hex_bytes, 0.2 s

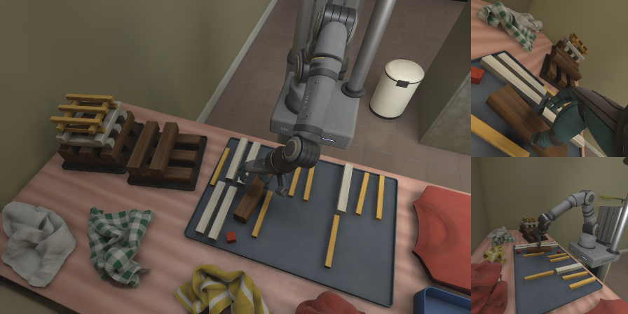R 31 710 442, 0 100 0, -88 0 48, 52, tips 13 7 105, 18 72 105, 3 72 105. Base. Camera 790, -3 80 60, 100 3 0

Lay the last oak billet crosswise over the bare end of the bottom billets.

7F97FA8AF800800800599800800800800800800800800800800800800
